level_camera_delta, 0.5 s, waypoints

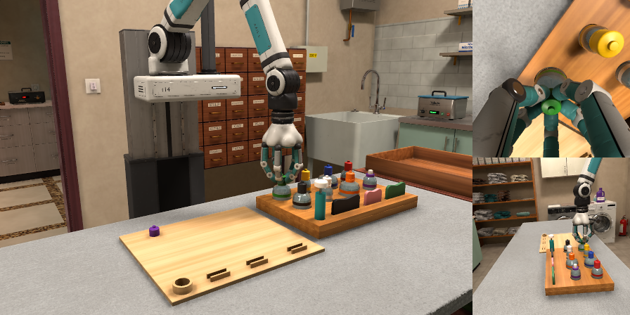R 120 290 997, 1 100 0, 28 0 -96, 18, tips 0 -16 146, 16 -5 146, 10 14 145, -10 14 145, -16 -5 146. Base. Camera 382, 0 23 97, 100 1 0

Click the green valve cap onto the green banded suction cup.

R500491500501500501486t500508496i487504493m494490495r507491495l513504493 B500500500
